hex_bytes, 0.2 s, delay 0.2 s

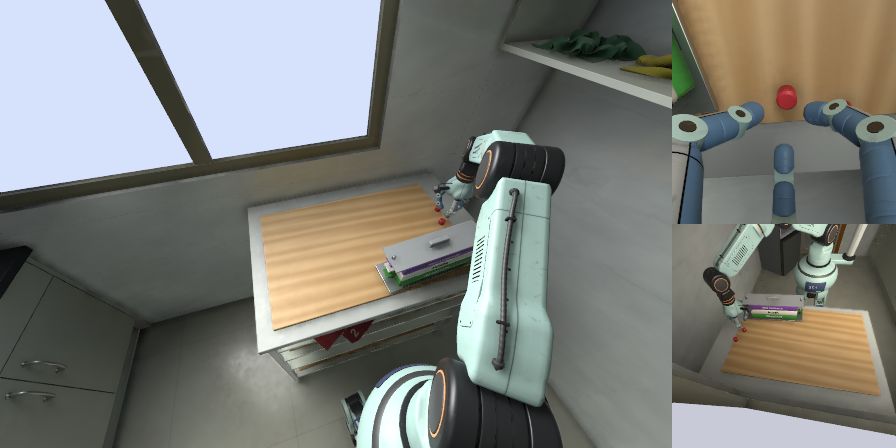R 429 637 619, -1 100 -1, 32 1 95, 37, tips 0 -27 147, 23 13 147, -23 13 147. Base. Camera 1552, 0 76 65, 100 0 0

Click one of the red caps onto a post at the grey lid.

7FF7FF811800800800BC8800800800800800800800800800800800800
